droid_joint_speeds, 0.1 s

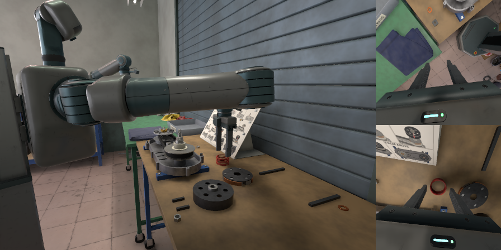R joints 97 47 -100 101 -87 84 -104, 622 -276 882, 0 0 -100, -39 -92 0, 75. L joints 98 64 -68 116 106 -114 4, 487 380 1065, 0 0 -100, -80 -60 0, 56. Torso joints 627. Base. Camera -73 -775 1188, 67 71 -21, 73 -69 -1

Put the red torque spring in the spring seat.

[-0.15, -0.02, -0.04, -0.01, -0.12, -0.13, 0.01, 0.42, 0.00, -0.01, 0.00, 0.00, 0.00, 0.00, 0.00, 0.56, -0.001, 0.000, 0.000, 0.00]
